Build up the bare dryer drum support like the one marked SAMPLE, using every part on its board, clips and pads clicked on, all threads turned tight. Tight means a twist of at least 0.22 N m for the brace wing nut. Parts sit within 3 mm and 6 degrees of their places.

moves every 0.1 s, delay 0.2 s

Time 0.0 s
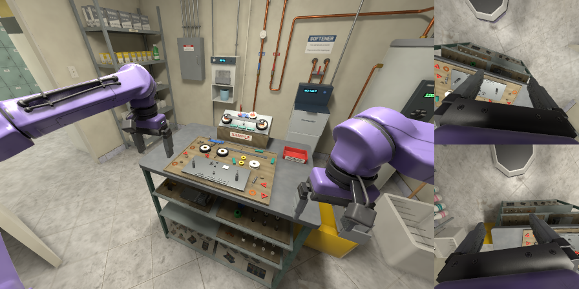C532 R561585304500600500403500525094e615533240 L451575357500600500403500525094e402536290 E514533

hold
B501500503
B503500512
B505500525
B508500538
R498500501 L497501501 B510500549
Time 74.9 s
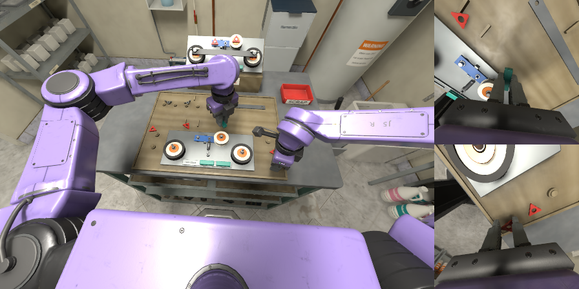C561 R551626303507600497540500592026e619541274 L505619342501600501581499558015e424561315 E504561

R437471522500545501500 L455504439498452501500e452479472
R445483519500535501500 L457506441498457501500e457485472
R456492515500523501500 L460506446498464501500
R472498509 L467505455499475501500
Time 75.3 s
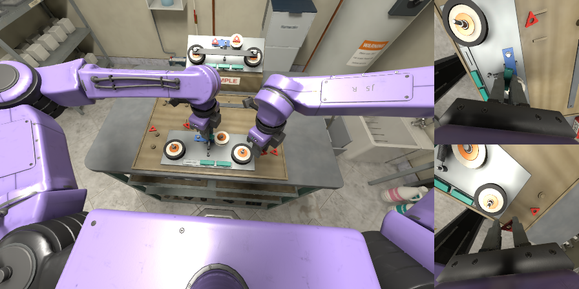C561 R534612309506600494579499561026e606534284 L492617324501600501542498591015e409553308 E504561

R485500505 L475504465499484501500
L485503478
L493502488499496500500
hold
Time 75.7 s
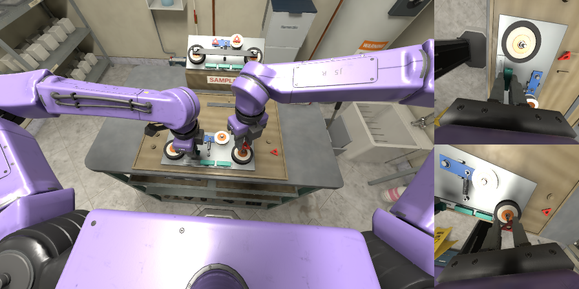C561 R523610313504600493589500545026e597533290 L481618309501600501511499599015e398550300 E504561

hold
hold
hold
hold
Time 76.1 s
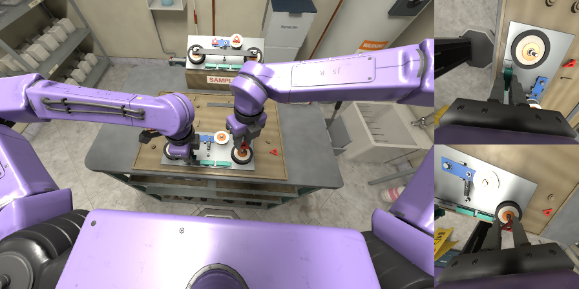C561 R522610313503600493590500544026e597533290 L479619306501600500507500600015e396550298 E504561

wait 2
R501505500503501497500 L500507500500500501500
R502510499505502495500 L500514500
R502514499504502495500 L500520499499499502500
R501514499 L501522499
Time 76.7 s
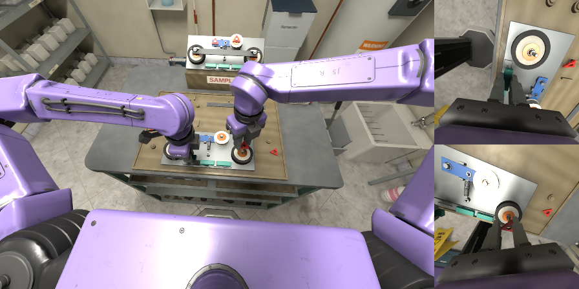C561 R522610313504600494590499544026e596533290 L479619306500600500507500600015e396550298 E504561

R500515500 L501520499e505511507
R500516500 L501516500
R500516500 L500510500
R500515500 L500506500
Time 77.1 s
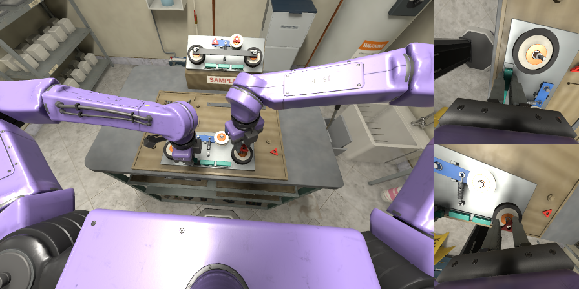C561 R523615313508600497590494543026e594533292 L479626305499600499507501600015e398552301 E504561

R500511500 L500508500
L500511500
L500512499
R500501500 L500510500
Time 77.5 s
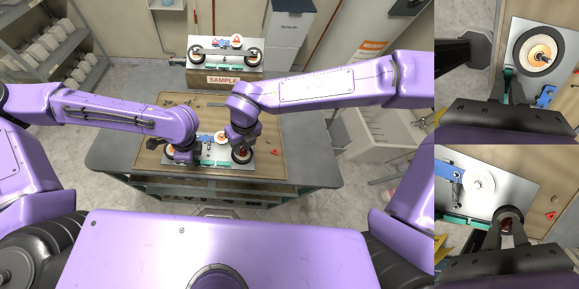C561 R523619313508600497590494542026e594535293 L479628306499600499506501600015e398554301 E504561

R500501500500500500500 L500503500
L500497500
L500496500
hold
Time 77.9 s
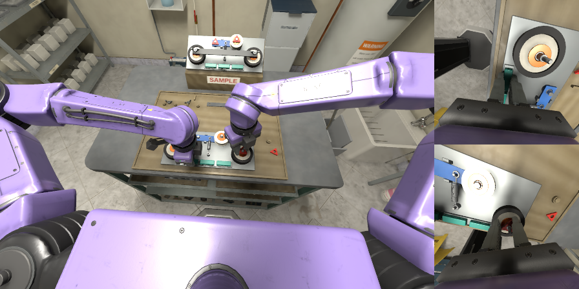C561 R523620313508600497590494542026e594535294 L479628306499600500506500600015e398554302 E504561

hold
hold
hold
R500500500500500500510 L500497500500500501510
R501500499 L500499500
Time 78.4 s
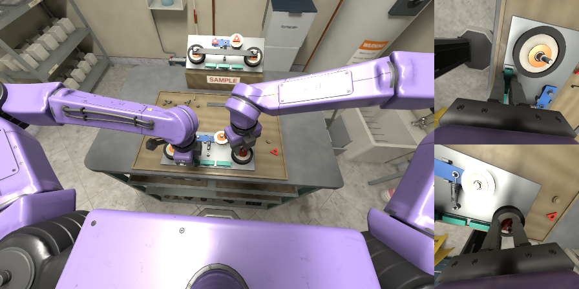C561 R523620313508600497590494542026e594535293 L479628305499600499506501600015e398554301 E504561

R502500496501499504500
R503501493502498508500
R503500494502498508500
hold
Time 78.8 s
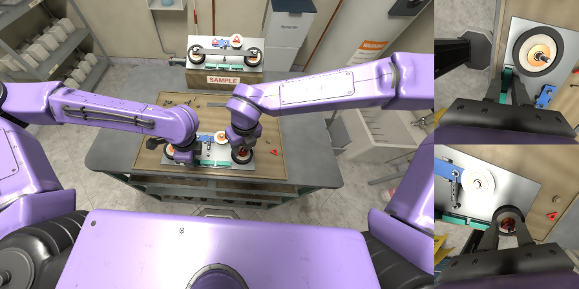C561 R523620313506600498590495543036e594535293 L479628306498600500506501600025e399553301 E504561

R501500498
R499500499501500501500
hold
R500500500500500500464
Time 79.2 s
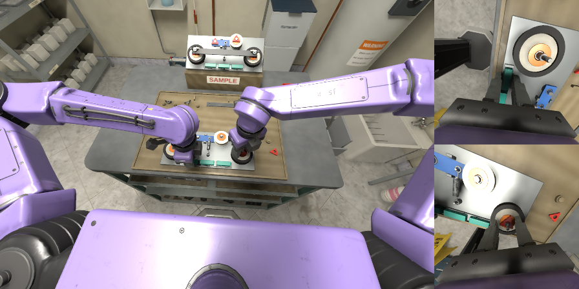C561 R523620311501600499590500544036e599537291 L479628306498600499506501600025e398553301 E504561

hold
hold
hold
hold
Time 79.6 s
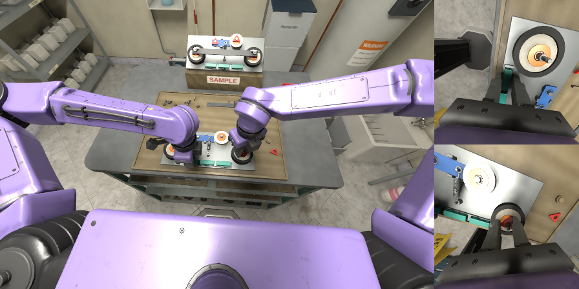C561 R523620311500600499590500544026e599537291 L479628306498600499506501600025e399553301 E504561

hold
R500501500
R500506500
R500511500
R500512500
R500511500
R501504500
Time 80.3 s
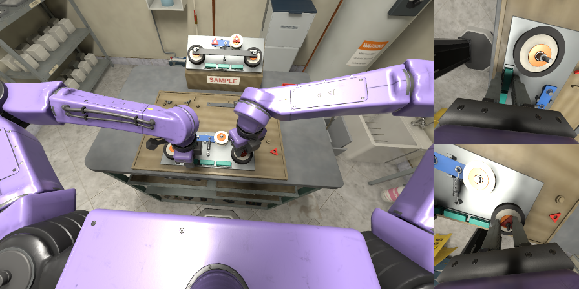C561 R523621312500600500590500544026e599537292 L479628306498600499506501600025e398553302 E504561

R501497500
R501496500
hold
hold
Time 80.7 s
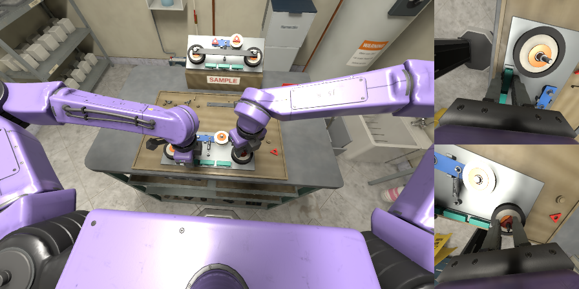C561 R523621311500600499590500544026e600537291 L479628306498600499506501600025e399553301 E504561

hold
hold
R500497500500500500510 L500491499
R500499500 L500481499e497494496
L497465503
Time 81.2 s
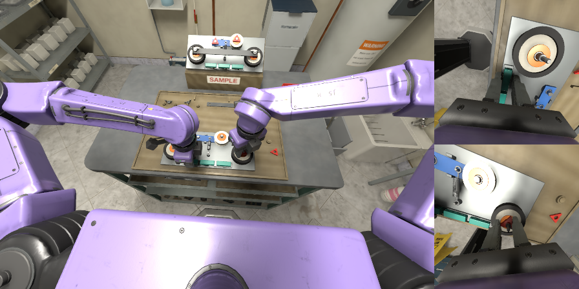C561 R523621311500600499590500544026e600537291 L479628306498600499506501600025e399553301 E504561

R500500499 L491455508500499501500
R500491500 L478454520500497502500
R503480500500501500500 L464461531500495503511e476493474
R517472504500505500500 L453474541500493504500e472503474
